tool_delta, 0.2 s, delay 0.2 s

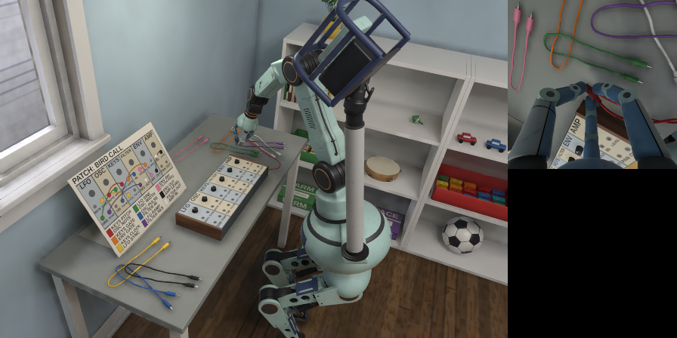R 9 962 1558, -23 96 14, 84 27 -48, 12, tips 0 -18 148, 10 3 146, -12 4 147. Base. Camera 1787, 4 58 81, 100 -7 0

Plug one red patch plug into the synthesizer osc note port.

R495487396490500500488t500501500i486497493m513498494
